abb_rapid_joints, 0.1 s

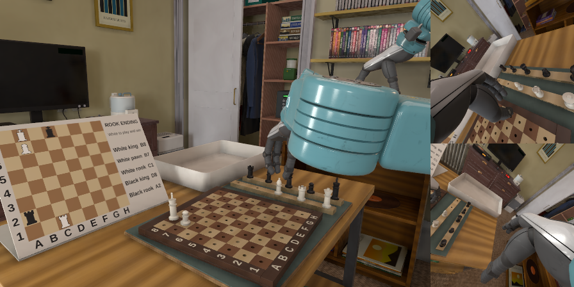R joints 140 14 -84 98 -92 97 -94, 494 -3 275, 0 0 -100, 100 -5 0, 96, tips 15 -12 123, 21 106 124, 4 106 125. L joints 120 65 -97 117 74 -65 44, 555 265 106, 0 0 -100, -98 21 0, 27, tips 15 -26 124, 21 -68 125, 4 -68 125. Torso joints 168. Base. Camera 76 791 325, 80 -56 -22, -57 -82 2
T_ROB_R: MoveAbsJ [139.8,14.0,-84.2,98.5,-91.7,97.1,-93.6], vmax, fine, tool0;
T_ROB_R: g_MoveTo 96.0;
T_ROB_R: Set_thumb [15.0,-12.0,123.1];
T_ROB_R: Set_index [21.2,105.6,124.3];
T_ROB_R: Set_middle [4.0,106.3,125.3];
T_ROB_L: MoveAbsJ [120.3,65.3,-96.6,117.3,73.7,-65.5,44.4], vmax, fine, tool0;
T_ROB_L: g_MoveTo 27.0;
T_ROB_L: Set_thumb [14.7,-25.9,124.0];
T_ROB_L: Set_index [21.1,-68.0,125.0];
T_ROB_L: Set_middle [4.2,-67.8,125.0];
Set_torso [167.5];
Set_base [0.0,0.0,0.0];

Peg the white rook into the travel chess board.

T_ROB_R: MoveAbsJ [140.0,14.0,-84.1,98.3,-91.6,97.2,-93.8], vmax, fine, tool0;
T_ROB_L: MoveAbsJ [121.7,59.4,-98.0,121.0,70.9,-67.4,54.5], vmax, fine, tool0;
T_ROB_L: g_MoveTo 27.7;
T_ROB_L: Set_thumb [14.7,-26.3,124.0];
T_ROB_L: Set_index [21.1,-68.3,125.2];
T_ROB_L: Set_middle [4.2,-68.4,125.1];
Set_torso [166.1];
Set_base [-0.1,0.0,0.0];
